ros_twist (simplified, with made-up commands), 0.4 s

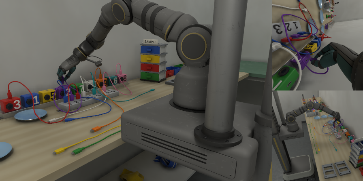R 671 16 103, 58 1 -81, -4 100 -2, 2, tips 14 29 104, 13 51 105, 6 37 56. Base. Camera -211 587 326, 62 -74 -26, -77 -64 0

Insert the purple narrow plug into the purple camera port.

twist: {linear: {x: 0.005, y: -0.004, z: -0.014}, angular: {x: 0.00, y: -0.01, z: -0.01}}
gripper: {position: 0.000}
thumb: {thumb_x: 0.000, thumb_y: 0.000, thumb_z: 0.000}
index: {index_x: 0.000, index_y: 0.000, index_z: 0.000}
middle: {middle_x: 0.000, middle_y: 0.000, middle_z: 0.000}
cmd_vel: {linear: {x: 0.000, y: 0.000}, angular: {z: 0.000}}
